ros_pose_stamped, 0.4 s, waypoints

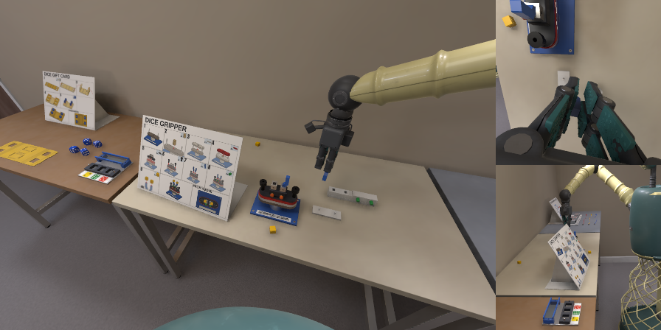R 644 -200 192, 0 -1 -100, 88 -47 1, 11. Base. Camera 134 7 604, 76 7 -65, 9 -100 0
pose: {position: {x: 0.6442, y: -0.2001, z: 0.1916}, orientation: {x: 0.857, y: 0.515, z: -0.003, w: 0.006}}
gripper: {position: 0.0110}
base: {forward: 0.0000, left: 0.0000, turn_left: 0.000}

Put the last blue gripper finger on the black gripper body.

pose: {position: {x: 0.6289, y: -0.1413, z: 0.2216}, orientation: {x: 0.621, y: 0.784, z: 0.000, w: 0.006}}
gripper: {position: 0.0062}
base: {forward: 0.0000, left: 0.0001, turn_left: 0.000}
